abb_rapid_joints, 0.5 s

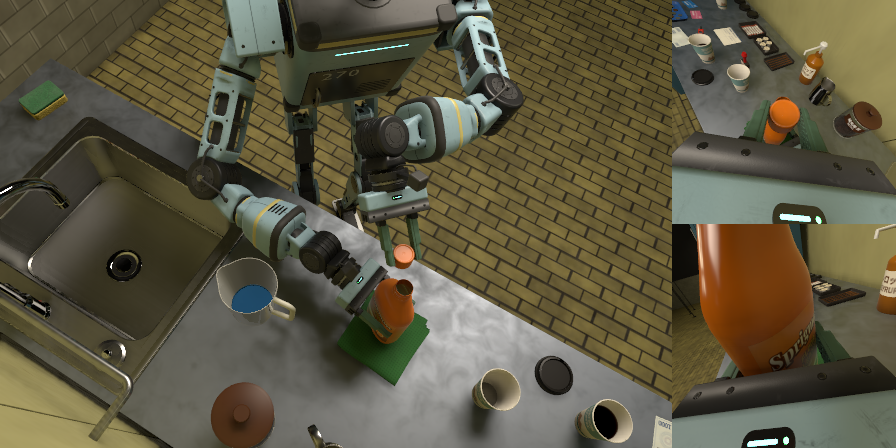R joints 70 29 -52 87 -146 17 20, 697 -85 116, 80 59 -10, 59 -81 0, 73. L joints 117 -7 -72 69 -146 91 70, 636 -94 313, 85 2 -53, 3 -100 1, 38. Torso joints 456. Camera 913 -360 1138, -40 18 -90, 26 96 8
T_ROB_R: MoveAbsJ [69.6,29.3,-52.3,86.7,-146.5,17.1,20.1], vmax, fine, tool0;
T_ROB_R: g_MoveTo 73.1;
T_ROB_L: MoveAbsJ [116.8,-7.4,-72.5,69.4,-146.0,90.7,69.9], vmax, fine, tool0;
T_ROB_L: g_MoveTo 38.5;
Set_torso [456.5];

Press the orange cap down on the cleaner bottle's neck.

T_ROB_R: MoveAbsJ [69.4,29.4,-52.2,86.8,-146.5,17.2,20.2], vmax, fine, tool0;
T_ROB_R: g_MoveTo 63.2;
T_ROB_L: MoveAbsJ [118.7,-5.9,-88.2,69.9,-151.7,79.5,82.8], vmax, fine, tool0;
T_ROB_L: g_MoveTo 0.0;
